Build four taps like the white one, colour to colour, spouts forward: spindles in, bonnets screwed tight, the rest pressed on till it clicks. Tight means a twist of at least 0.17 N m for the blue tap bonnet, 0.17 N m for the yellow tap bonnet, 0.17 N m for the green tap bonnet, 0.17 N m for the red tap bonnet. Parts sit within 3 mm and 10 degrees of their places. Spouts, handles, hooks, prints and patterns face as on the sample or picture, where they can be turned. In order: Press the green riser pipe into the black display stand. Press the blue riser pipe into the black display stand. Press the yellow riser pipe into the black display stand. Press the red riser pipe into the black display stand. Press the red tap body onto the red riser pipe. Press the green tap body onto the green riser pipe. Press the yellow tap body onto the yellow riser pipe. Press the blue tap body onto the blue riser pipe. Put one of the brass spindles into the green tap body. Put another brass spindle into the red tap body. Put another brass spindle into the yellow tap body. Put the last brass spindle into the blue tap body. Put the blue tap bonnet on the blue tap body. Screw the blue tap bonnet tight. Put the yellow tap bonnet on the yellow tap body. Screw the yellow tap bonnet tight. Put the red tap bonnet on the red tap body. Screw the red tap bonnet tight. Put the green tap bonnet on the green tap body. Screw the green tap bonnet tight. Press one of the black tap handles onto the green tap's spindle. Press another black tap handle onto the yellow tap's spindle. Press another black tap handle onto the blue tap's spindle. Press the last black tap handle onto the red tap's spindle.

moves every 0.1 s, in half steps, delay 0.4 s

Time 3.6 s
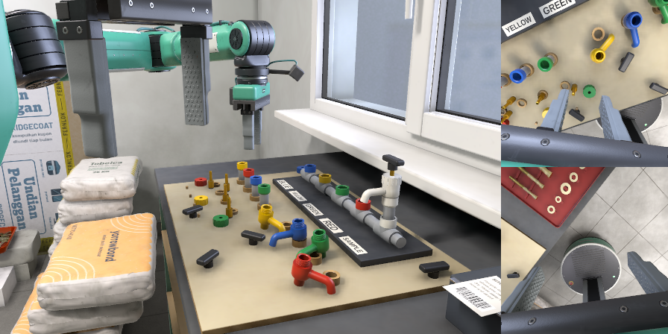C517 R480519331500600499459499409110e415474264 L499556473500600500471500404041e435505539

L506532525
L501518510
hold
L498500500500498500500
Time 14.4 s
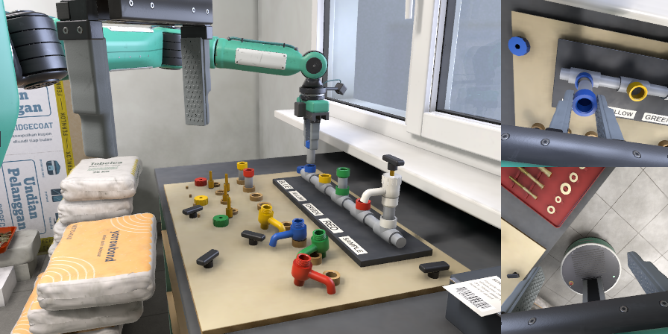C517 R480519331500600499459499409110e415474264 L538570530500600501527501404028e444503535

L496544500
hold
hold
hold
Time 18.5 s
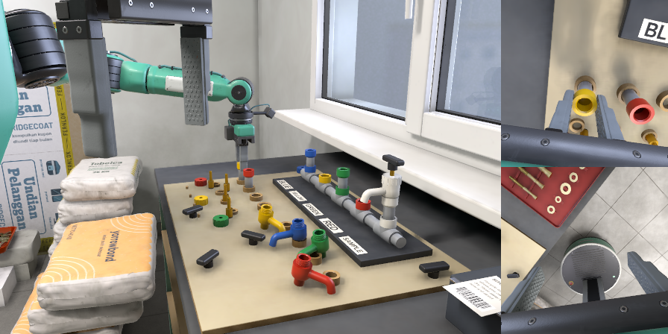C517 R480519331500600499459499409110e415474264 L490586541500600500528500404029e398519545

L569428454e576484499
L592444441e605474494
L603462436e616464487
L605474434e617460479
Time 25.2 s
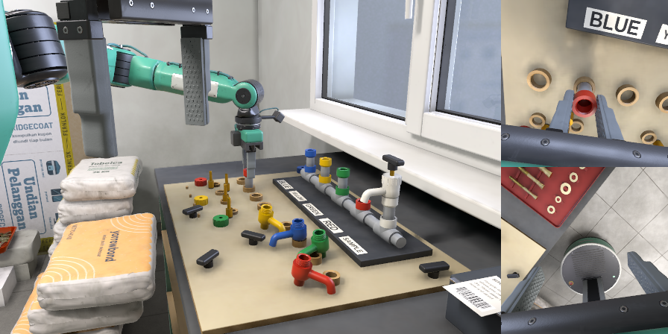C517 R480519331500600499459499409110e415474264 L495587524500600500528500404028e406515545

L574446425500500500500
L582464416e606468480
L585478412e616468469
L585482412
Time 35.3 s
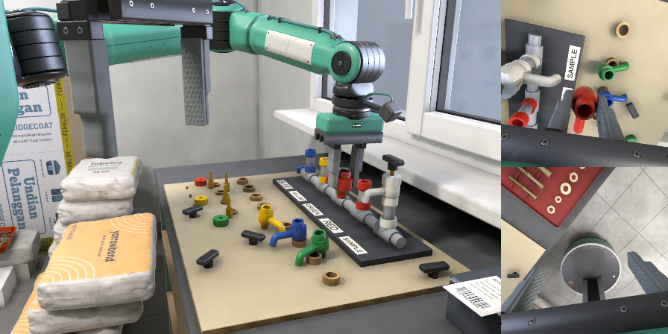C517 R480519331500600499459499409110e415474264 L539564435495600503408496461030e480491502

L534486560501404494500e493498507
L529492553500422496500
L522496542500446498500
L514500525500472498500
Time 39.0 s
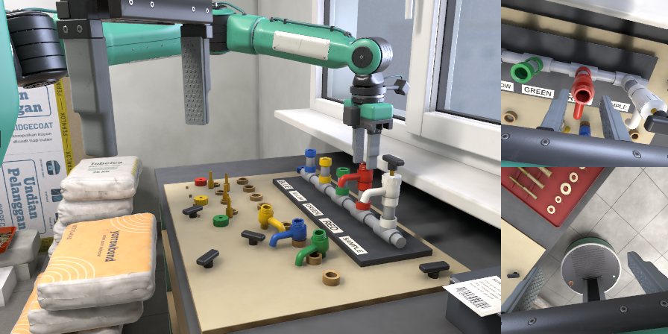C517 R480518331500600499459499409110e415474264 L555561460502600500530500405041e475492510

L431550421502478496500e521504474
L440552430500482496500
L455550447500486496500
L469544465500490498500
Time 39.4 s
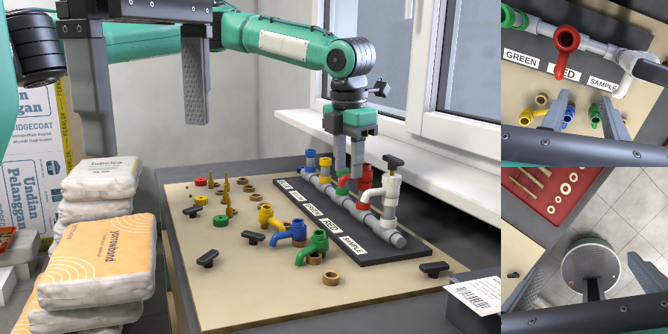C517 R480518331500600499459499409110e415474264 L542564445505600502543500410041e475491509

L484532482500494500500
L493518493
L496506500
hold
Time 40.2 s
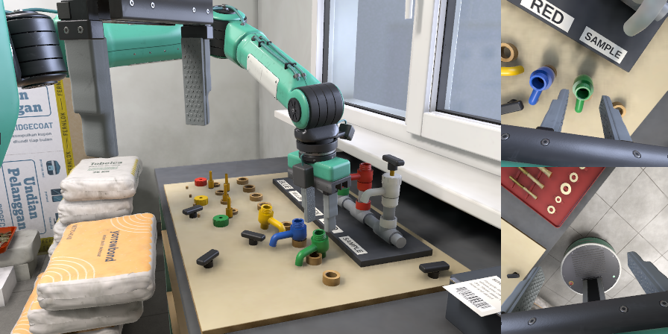C517 R480519331500600499459499409110e415474264 L528581427507600505557500418041e481494502

L498536504505498488500
L502542504503500494500e512510483
L504534504
L502522500
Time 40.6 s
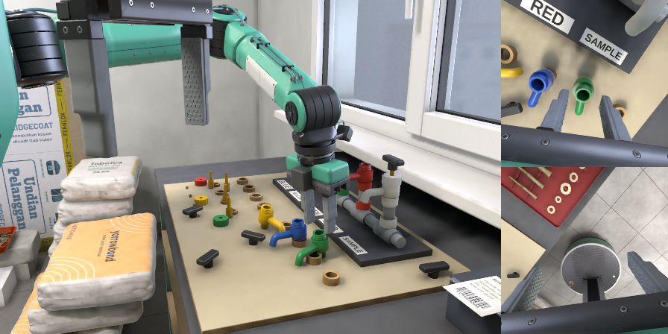C517 R480519331500600499459499409110e415474264 L528582428511599507557500418041e481494502

L500510500
L498502500500500500460
hold
hold
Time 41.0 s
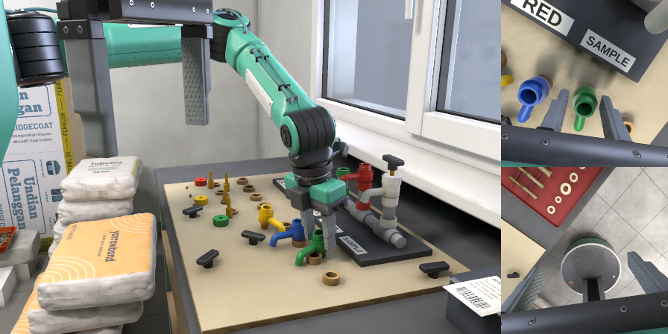C517 R480519331500600499459499409110e415474264 L528591429514599509558499418041e482496500

hold
L498492500
L494468497500502500500
L490438495500504500500
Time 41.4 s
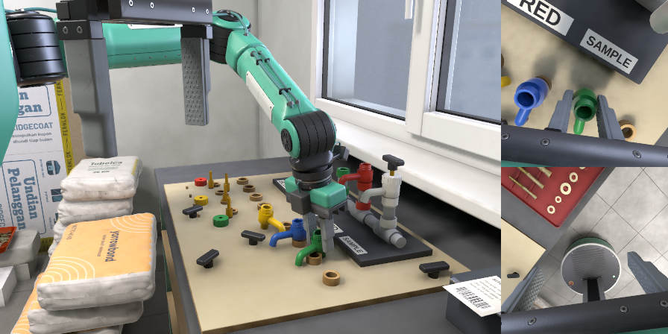C517 R480519331500600499459499409110e415474264 L528592429514599509558499418030e483497500

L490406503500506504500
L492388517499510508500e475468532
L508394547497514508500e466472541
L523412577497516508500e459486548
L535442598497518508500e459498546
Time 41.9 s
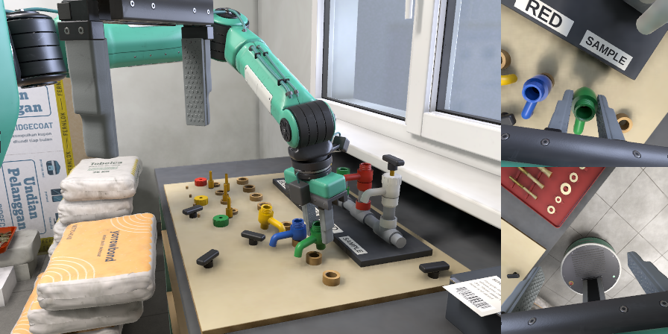C517 R480519331500600499459499409110e415474264 L528585428514599508557499418030e481495502

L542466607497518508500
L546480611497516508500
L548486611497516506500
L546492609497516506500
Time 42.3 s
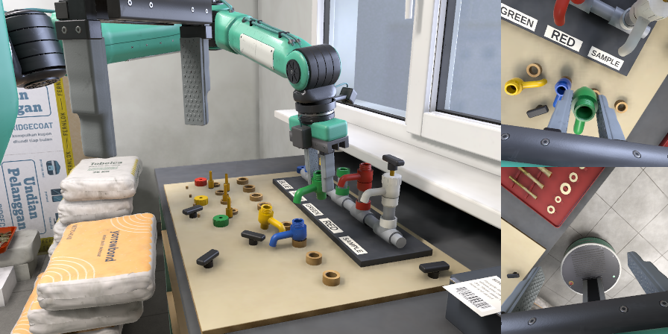C517 R480519331500600499459499409110e415474264 L530563438509599505548500412031e473490512

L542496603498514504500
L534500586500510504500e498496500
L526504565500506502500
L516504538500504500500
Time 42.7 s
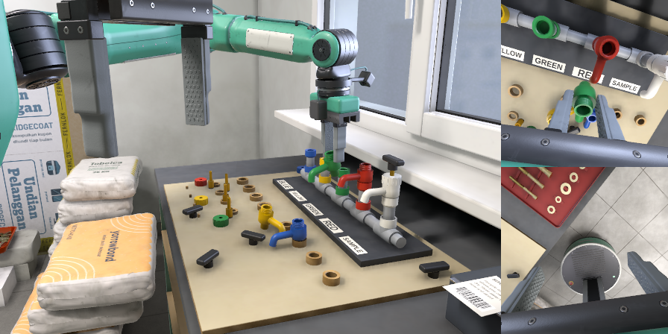C517 R480519331500600499459499409110e415474264 L540558463504600502536500407030e465493520

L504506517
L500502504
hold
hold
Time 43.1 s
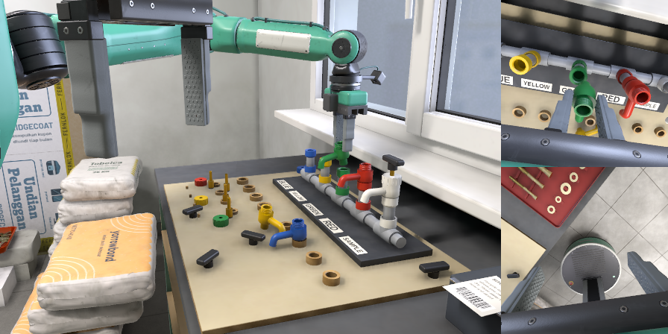C517 R480519331500600499459499409110e415474264 L549559482500600499528499404030e464493521

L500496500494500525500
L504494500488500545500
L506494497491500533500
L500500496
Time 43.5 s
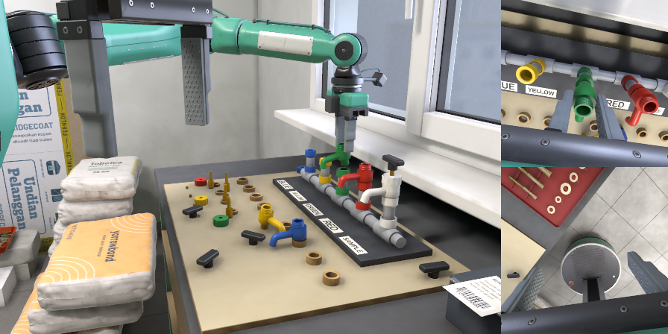C517 R480519331500600499459499409110e415474264 L550560485500600500528500404030e464494521

L494510499
L492520503
L496528502
L500532498
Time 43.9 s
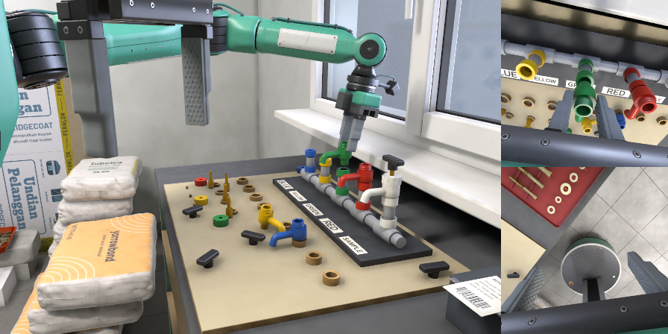C517 R480519331500600499459499409110e415474264 L551560485478597494528500404030e473493512

L500540498
L498544500
L498548502
hold
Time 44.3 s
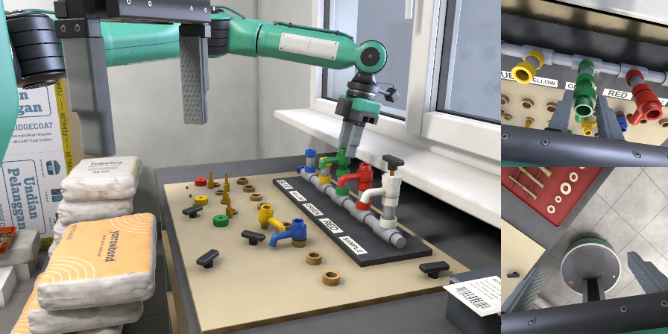C517 R480518331500600499459499409110e415474264 L551564485478597493528500404030e473494512

hold
L498534502
L498532502
L498516500500500498500
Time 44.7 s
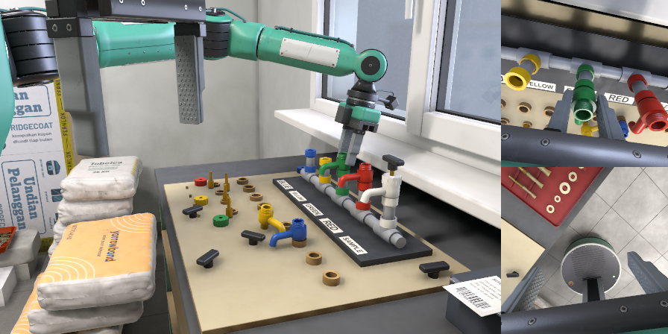C517 R479518331500600500459500409110e415474264 L551568484477597494528500404031e475496510

L496502500500500500511e498494502
L496498498
L496494498
hold
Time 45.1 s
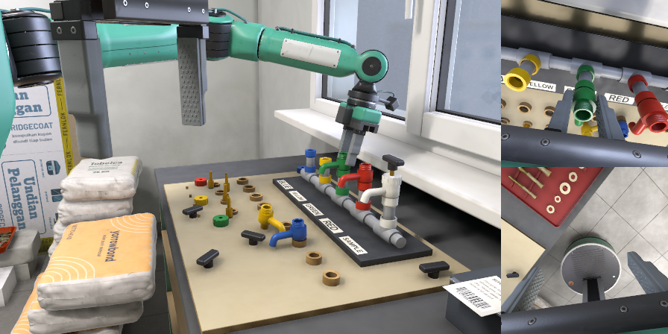C517 R479519331500600500459500409110e415474264 L551568485477597493528500404030e475496510

L496486498
L504468500
L508446501500504498500
L500440496496526498500
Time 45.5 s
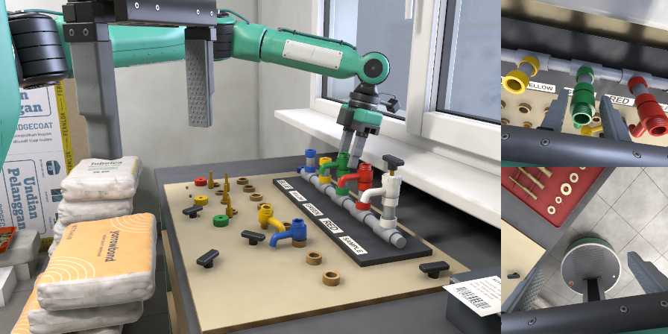C517 R481519331500600499459499409110e415474264 L551569485476597493528500404041e475496511

L485448489490552495503
L462470478485578492500e480492522
L442492472483598492500e471498531
L439504468483608492500e475506528
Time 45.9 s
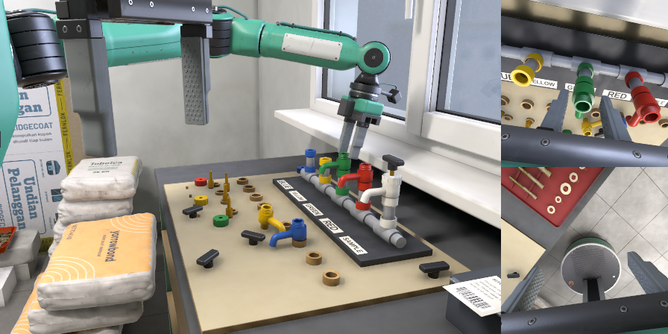C517 R480518331500600499459499409110e415474264 L552562485477597493527500404041e474494511

L443508468482608494500e473510526
L445510471482608496500e480510520
L446512473484610496500e478510520
L446512473484610496500e482510516
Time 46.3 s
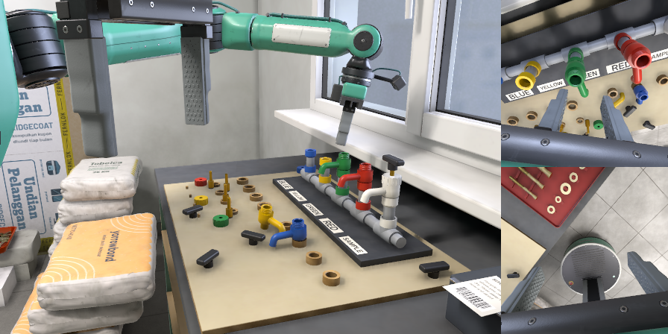C517 R480518331500600499459499409110e415474264 L545555481479598496471490405044e469492516

L446512473484608498500e485506513
L448514473486608499500
L450514473486610501500
L450518473488610503500
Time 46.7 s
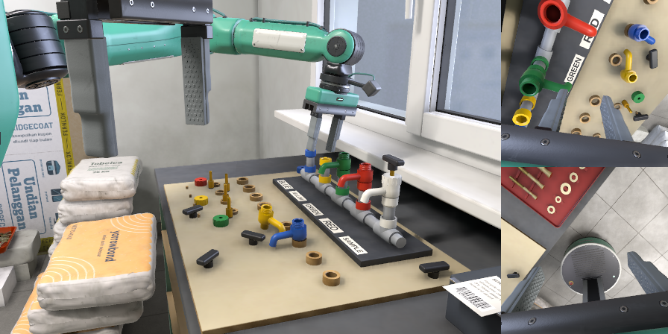C517 R480518331500600499459499409110e415474264 L533558474482598501410484460044e463495522

L448522473488610503500
L450526475488610503500
L450530477490608503500e498502500
L454540477491606505500e504498496
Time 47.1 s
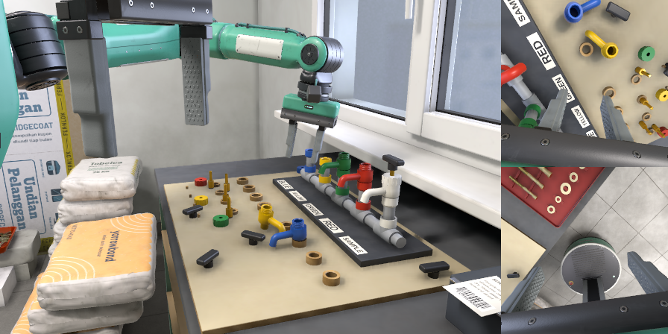C517 R480518331500600499459499409110e415474264 L522561469485599504411484542044e459497526

L462544480491600505500
L473546485493582505500
L485540492495562506500
L490530497498534504500
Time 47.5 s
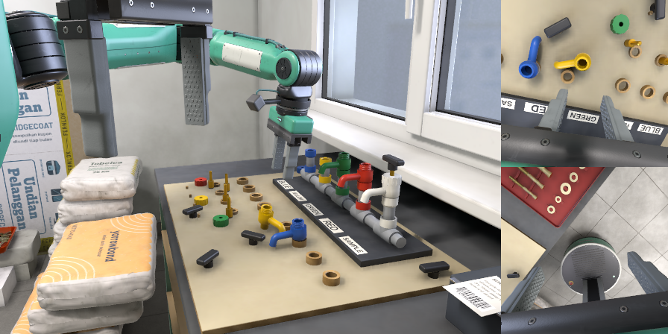C517 R480518331500600499459499409110e415474264 L512568463487599508473489596044e456499528

L494518499
L498506500
hold
hold
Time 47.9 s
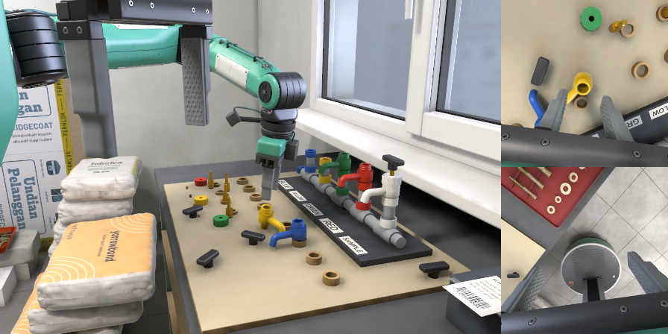C517 R480519331500600499459499409110e415474264 L506578460489599511536493593044e458500527

hold
L494520501500502498500
L490542503500504498500
L489546505
L493538505
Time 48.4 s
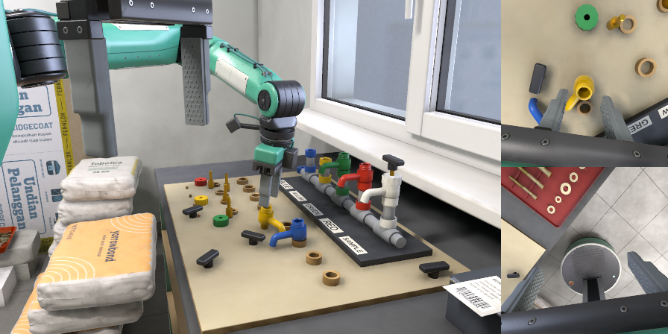C517 R480519331500600499459499409110e415474264 L506581460489599511540494592044e458500526

L496524502
L496510500500500500460
L496500500500500500460
L498498500500500500466
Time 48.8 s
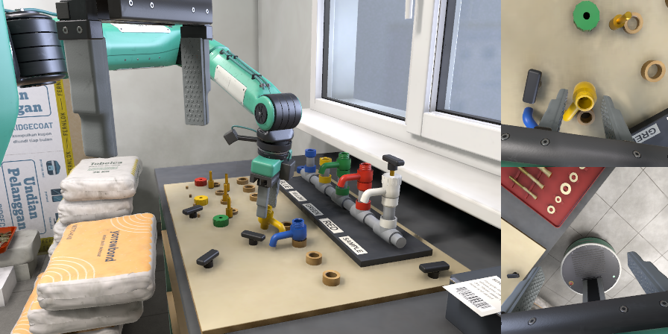C517 R480519331500600499459499409110e415474264 L504588461490599512541494591044e459501526

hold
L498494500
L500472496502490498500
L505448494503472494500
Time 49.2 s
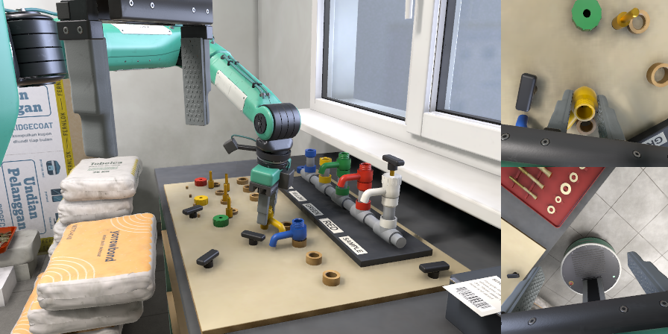C517 R480519331500600499459499409110e415474264 L504592461490599511541494591030e459502526

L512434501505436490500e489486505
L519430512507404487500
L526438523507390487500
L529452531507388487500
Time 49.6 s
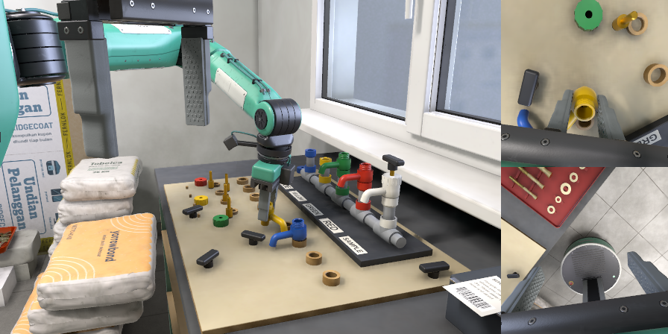C517 R480519331500600499459499409110e415474264 L505588461490599512535493593031e459502526

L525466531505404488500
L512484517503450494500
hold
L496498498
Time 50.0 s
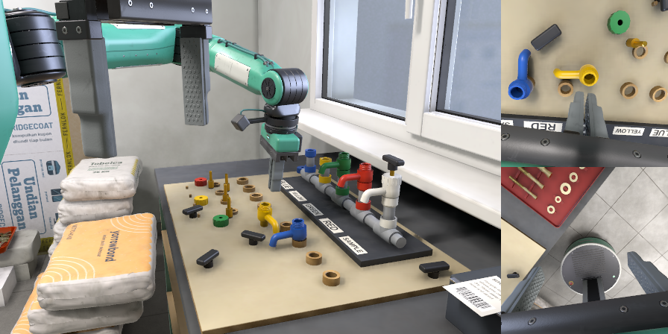C517 R480519331500600499459499409110e415474264 L510574465492599509464488593000e455500529

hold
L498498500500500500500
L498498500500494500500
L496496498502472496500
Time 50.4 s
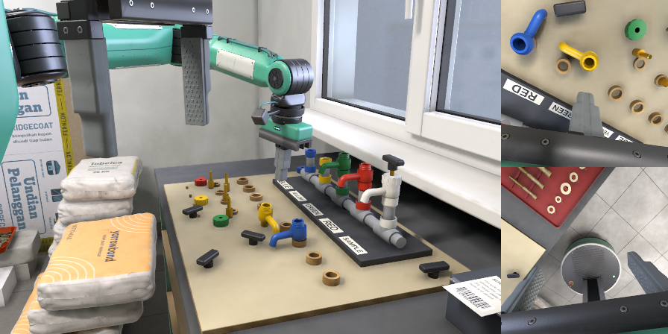C517 R480519331500600499459499409110e415474264 L513572468493599508435489576000e453500530

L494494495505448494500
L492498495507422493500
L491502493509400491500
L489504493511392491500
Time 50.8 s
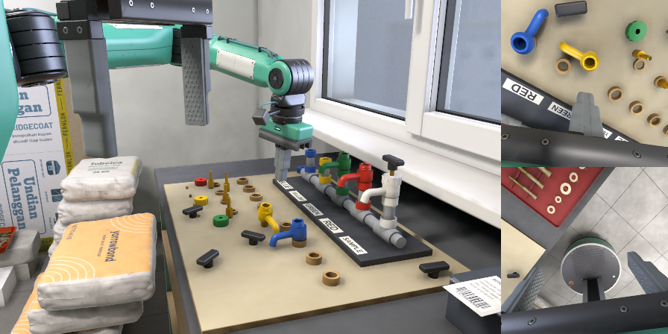C517 R480519331500600499459499409110e415474264 L513572468493599508432489572000e453500530

L489506493511392489500
L491504493509392489500
L490504495509390489540e505496494
L490506495509390489540e505496494
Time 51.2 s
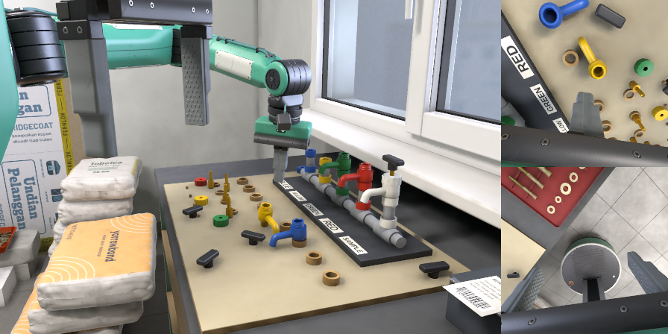C517 R480519331500600499459499409110e415474264 L511572467493599509402492516000e453501530

L492506495509392487540e507498495
L492506495509392487524e505502494
L491504493509392489500e507500495
L490504495509392489500e507500495
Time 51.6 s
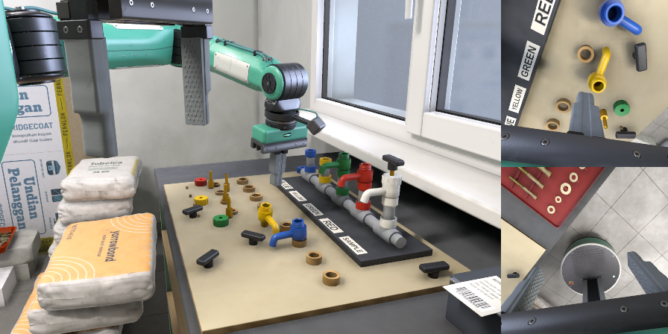C517 R480518331500600499459499409110e415473264 L510573466493599510422501438008e453501530

L492504495509390487500e505500494
L490506495509390485500e505502494
L490506495509392487500e507500495
L492506495509392487500e507500495
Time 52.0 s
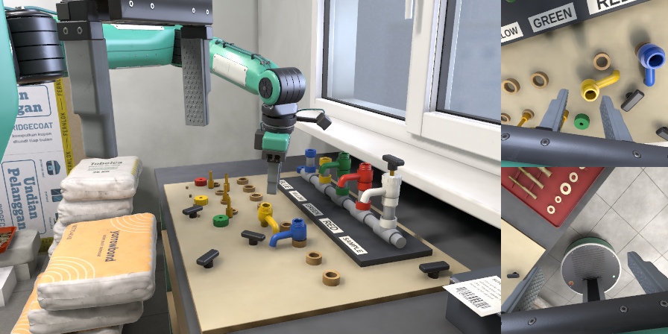C517 R480519331500600499459499409110e415474264 L508575465493599511493511401043e454501529

L492508495509392485500e507500495
L490508495508396485500e507500495
L492506495507404487500
L492506495507420489500
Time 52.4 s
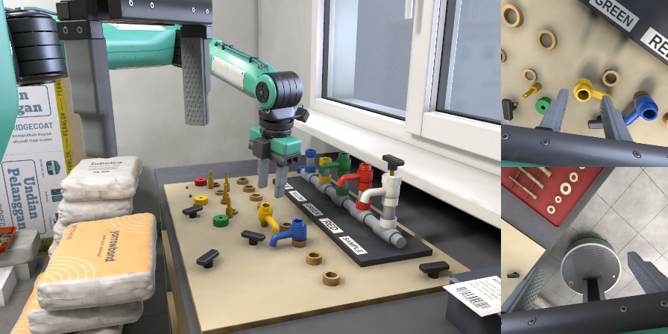C517 R480518331500600499459499409110e415474264 L507577464493599513570514430043e455501529

L494504497505440490500
L494504497503464494500
L496504500502482498500
hold
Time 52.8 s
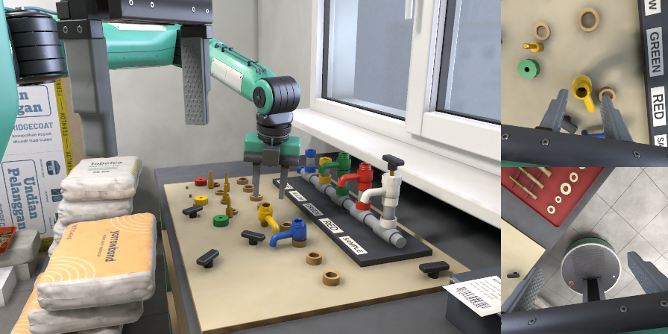C517 R480518331500600499459499409110e415474264 L506579463494599514600507498043e455501528

hold
hold
hold
hold
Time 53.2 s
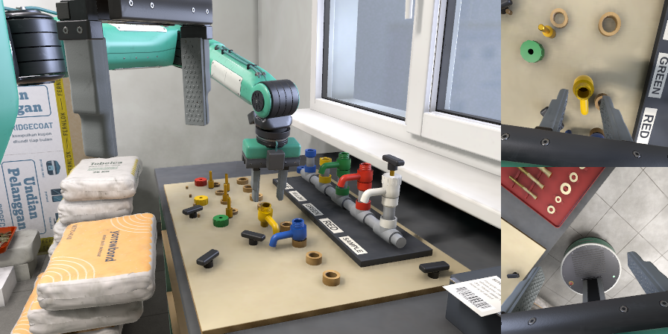C517 R480519331500600499459499409110e415474264 L505581463494599514597503522043e456501528

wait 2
L492520503500498498500
L489540507
L491544507
L495538506
L496524504
L498510500500500498460
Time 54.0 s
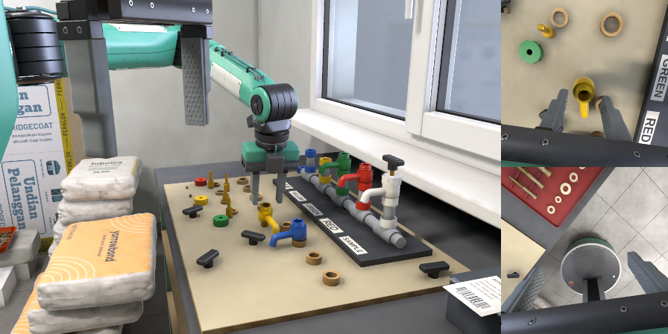C517 R480519331500600499459499409110e415474264 L505584463494599514597503523043e456502528

L498502500500500500460
L496498500500500500461
hold
hold
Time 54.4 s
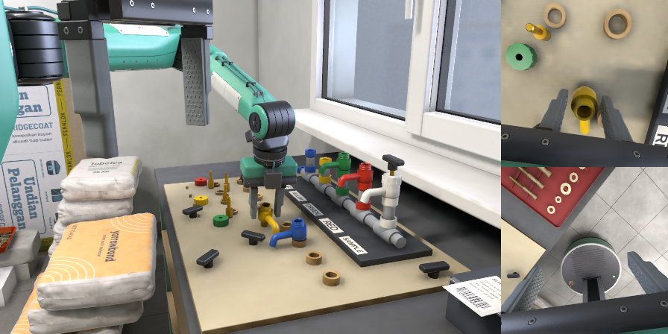C517 R480519331500600499459499409110e415474264 L504591464494599514597503523043e456503528

hold
L498492498
L500472496500504500500
L505448494498514502500
L517424508496538504500
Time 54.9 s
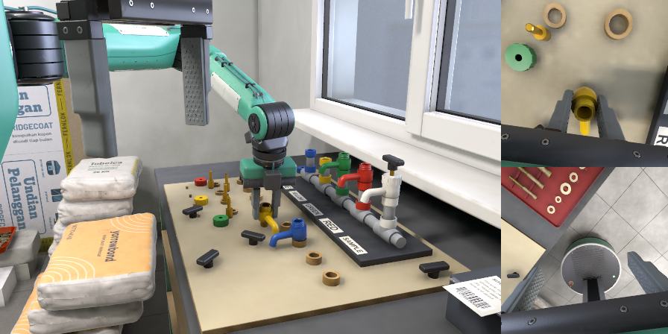C517 R480519331500600499459499409110e415474264 L504592464494599514597502523031e456503528

L532410525491560505500
L548418547489576507500
L560434566489584505500
L565450577489588505500
